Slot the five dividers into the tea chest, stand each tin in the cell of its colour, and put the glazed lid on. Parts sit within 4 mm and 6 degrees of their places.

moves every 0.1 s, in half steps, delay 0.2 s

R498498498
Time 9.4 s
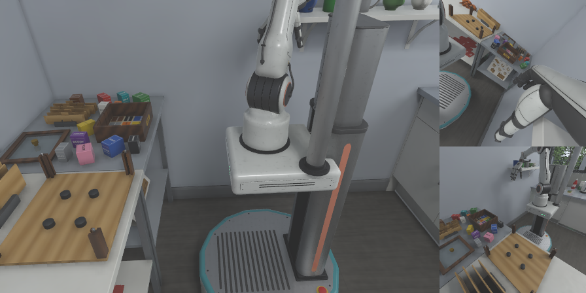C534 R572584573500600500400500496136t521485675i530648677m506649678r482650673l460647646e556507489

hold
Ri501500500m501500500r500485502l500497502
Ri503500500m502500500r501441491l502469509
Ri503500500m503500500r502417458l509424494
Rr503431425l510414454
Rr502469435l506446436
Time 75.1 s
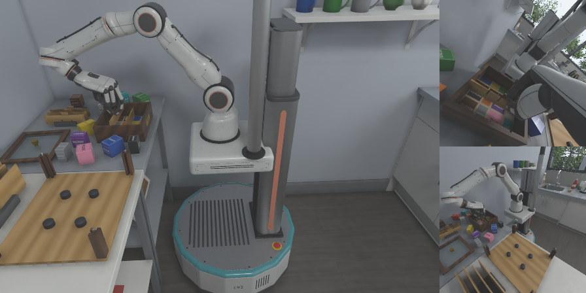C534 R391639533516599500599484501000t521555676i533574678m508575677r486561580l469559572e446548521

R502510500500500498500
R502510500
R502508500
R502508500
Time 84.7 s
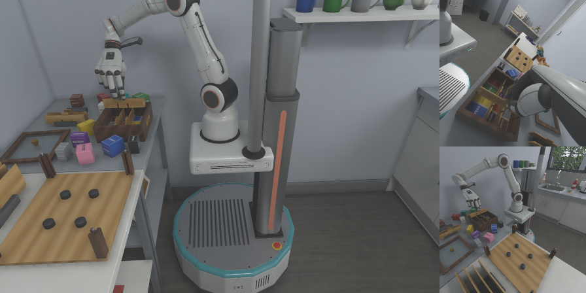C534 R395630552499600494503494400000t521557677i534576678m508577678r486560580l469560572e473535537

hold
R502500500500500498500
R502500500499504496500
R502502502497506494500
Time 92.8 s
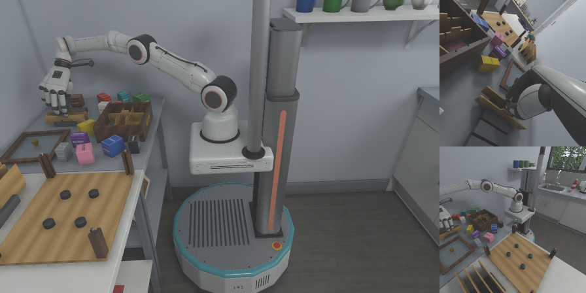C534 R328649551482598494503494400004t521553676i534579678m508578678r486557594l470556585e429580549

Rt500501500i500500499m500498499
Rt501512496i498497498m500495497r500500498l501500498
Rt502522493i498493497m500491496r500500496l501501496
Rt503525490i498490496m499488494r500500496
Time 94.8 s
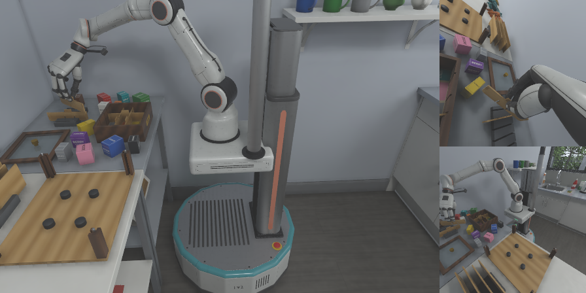C534 R343629550482598506441494419000t521556676i533576678m509575678r486560580l469560572e462540536

R547496492502558502500
R539496491502550500500
R533498494502544500500
R530498494502538500500
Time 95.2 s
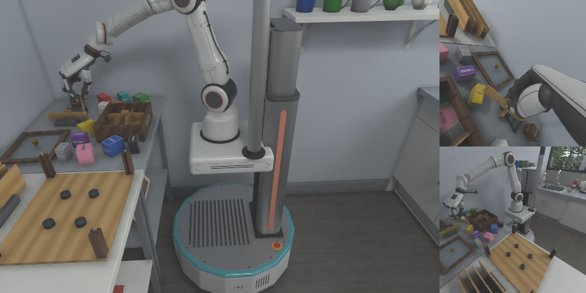C534 R353629548486598513410493456000t521556676i533576678m509575678r486560580l469560572e481530526

R526498495502534500500
R524498495502530500500
R522498495502528500500
R522498495502528498500
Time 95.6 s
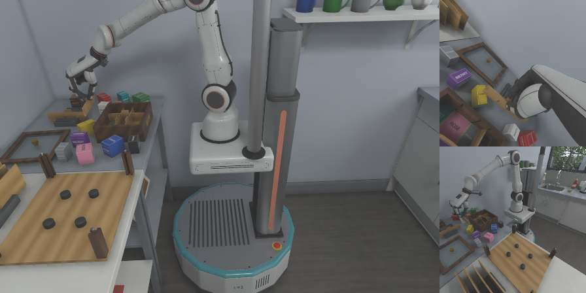C534 R359629548490598516402493483000t521556676i533576678m509575678r486560580l469560572e491528521

R522500497502528498500t502523492r499501499
R522498497502530500500
R524498497500532500500
R526498497500536498500
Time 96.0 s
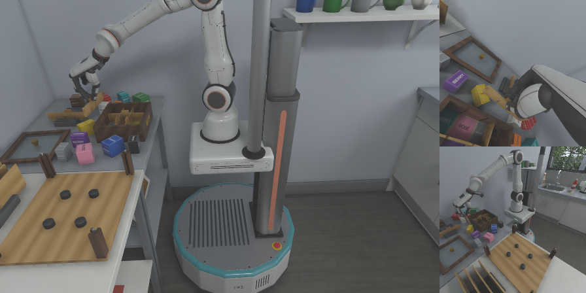C534 R364628546494598518400493505000t521556676i533576678m509575678r486560580l469560572e496527519

R530500496502542498500
R534500496502546498500
R542496495502558498500
R552498495502572498500
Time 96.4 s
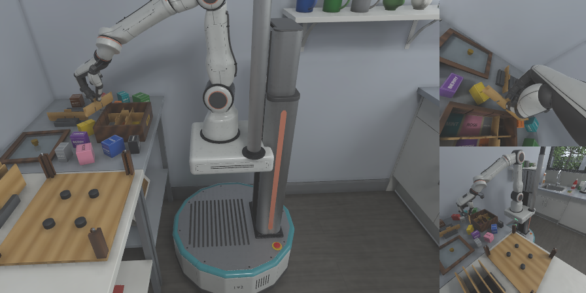C534 R371629546499598519406493534000t521556676i533576678m509575678r485561579l469560572e500527518

R556498495502576498500
R556498493502578498500
R554500493501576496500
R552502493499570496500
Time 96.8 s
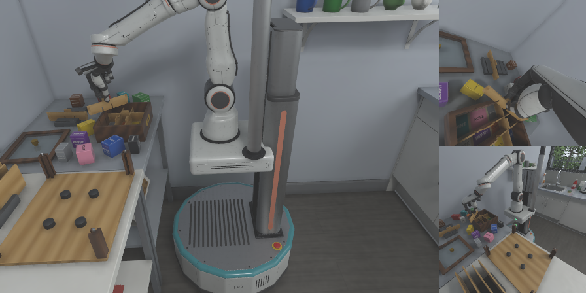C534 R382628544507598516434492575000t521556676i533576678m509575678r485561579l469560572e499527517

R544504494499560496500
R536504495499548494500
R526510497499532494500
R516512498499520496500
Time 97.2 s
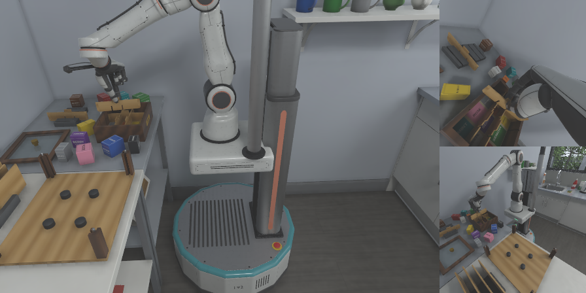C534 R393628543513599511479492598000t521556676i533576678m509575678r485561579l469560572e492528516

R508508499
hold
hold
R502500500500502498500
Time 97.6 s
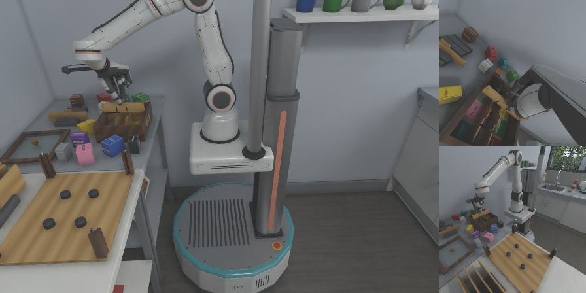C534 R396630542516598508496492600000t521556676i533576678m509575678r485561579l469560572e488529515

hold
hold
R500498502500498500500
R500500502500494500500
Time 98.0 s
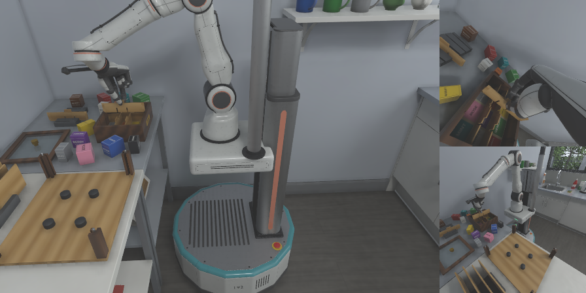C534 R397631542517598508497493600000t521556676i533576678m509575678r485561579l469560572e487529515

R500500500498490502500
R502502500
R502502500500498500500
R500506500
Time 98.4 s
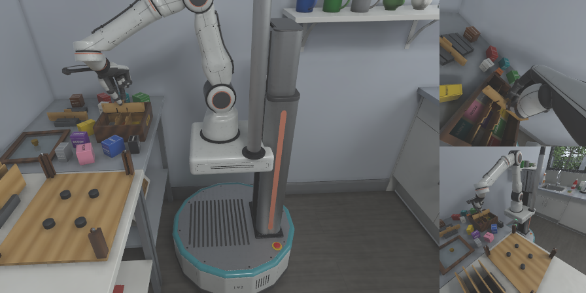C534 R396631542517598508493493599000t521556676i533576678m509575678r485561579l469560572e488528515

R500508500t501523491i498490496m499489495r500501500
R502510502
R502510502
R502510500
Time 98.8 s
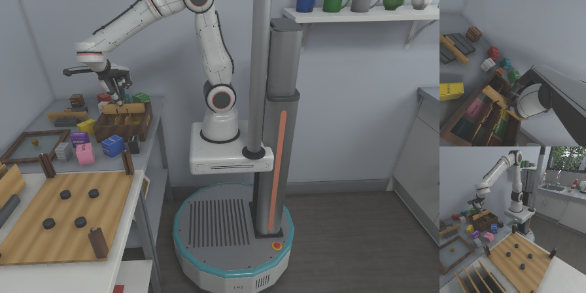C534 R396632542517598508492493599000t521556676i533576678m509575678r485561579l469560572e488529515

R502510500
R502512502
R504514501
R504514499
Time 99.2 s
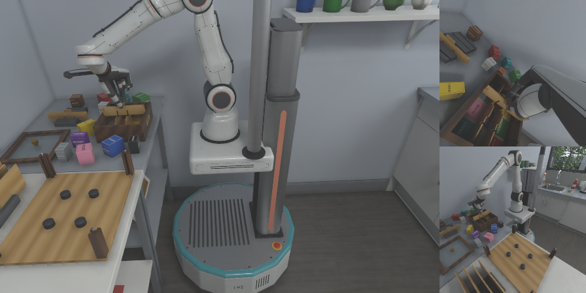C534 R396634542516598508492493599000t521556676i533576678m508575678r486561579l469560572e487529515

R506514499
R508514501
R502498502500500500500
R504496501
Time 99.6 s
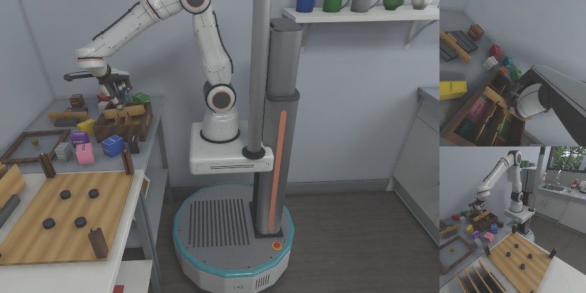C534 R395637542516598509492493599000t521557676i533577678m508575678r486561579l469560572e485529515

hold
hold
hold
hold
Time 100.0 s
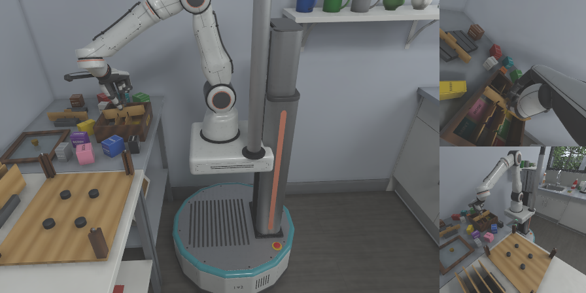C534 R396637542516598509491493599000t521557676i533577678m508576678r486561579l469560572e485529515

R508488499501500506500
R512478498502500512500
R510474501502500516500
R506476501502500514500
R504482499501500508500
